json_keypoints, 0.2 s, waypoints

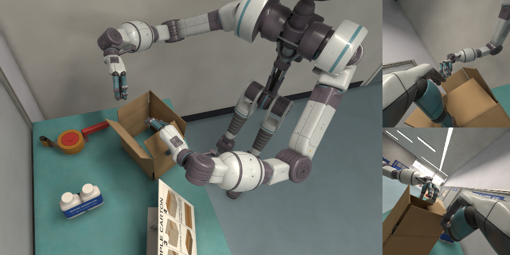R 594 -438 271, 38 44 -81, 51 63 58, 0, tips 19 54 150, 33 61 154, 5 63 154. L 637 -190 243, -11 -63 -77, 13 75 -64, 119, tips 21 14 152, 30 -130 154, 5 -130 154. Base. Camera 1120 206 1137, -54 -29 -79, -60 79 11
{"right": {"points": [549.1, -491.7, 368.1, 589.1, -444.6, 264.7, 599.4, -432.0, 276.4], "thumb": [19.1, 53.8, 149.5], "index": [32.7, 61.5, 153.7], "middle": [5.0, 63.4, 154.0]}, "left": {"points": [650.8, -114.0, 334.9, 645.8, -137.5, 198.3, 628.2, -242.4, 287.8], "thumb": [21.1, 13.8, 151.8], "index": [30.2, -129.9, 153.5], "middle": [5.4, -130.2, 154.3]}, "base": [0.0, 0.0, 0.000]}

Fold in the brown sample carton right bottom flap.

{"right": {"points": [552.4, -467.7, 350.1, 592.8, -420.9, 246.7, 603.1, -408.4, 258.4], "thumb": [22.1, 73.8, 140.5], "index": [30.7, 48.5, 147.7], "middle": [6.0, 56.4, 150.0]}, "left": {"points": [653.3, -117.5, 325.1, 648.7, -140.7, 188.5, 630.6, -245.8, 277.6], "thumb": [21.3, 13.2, 151.4], "index": [30.1, -129.4, 154.1], "middle": [5.4, -130.0, 154.3]}}
